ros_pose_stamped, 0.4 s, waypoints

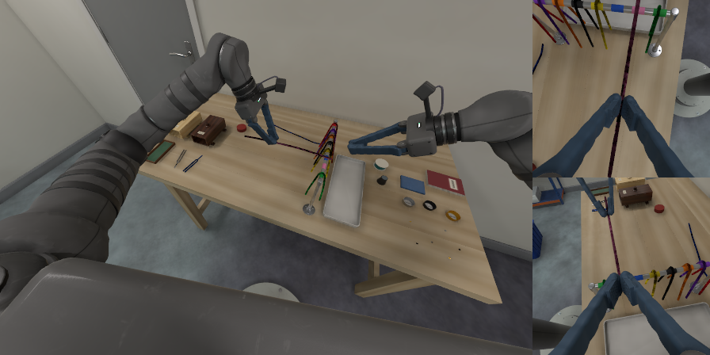R 494 -164 286, 25 75 -61, 96 -28 5, 0. L 543 68 241, 4 -42 -91, -97 20 -14, 2. Camera 94 12 619, 60 10 -79, 17 -99 0
right_pose: {position: {x: 0.4938, y: -0.1639, z: 0.2864}, orientation: {x: -0.711, y: -0.548, z: -0.366, w: 0.244}}
right_gripper: {position: 0.0000}
left_pose: {position: {x: 0.5427, y: 0.0682, z: 0.2406}, orientation: {x: 0.606, y: -0.766, z: 0.182, w: 0.116}}
left_gripper: {position: 0.0020}

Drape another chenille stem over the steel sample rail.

right_pose: {position: {x: 0.4940, y: -0.1620, z: 0.2698}, orientation: {x: -0.710, y: -0.546, z: -0.370, w: 0.245}}
left_pose: {position: {x: 0.5215, y: -0.0318, z: 0.2212}, orientation: {x: 0.601, y: -0.762, z: 0.199, w: 0.140}}
left_gripper: {position: 0.0000}
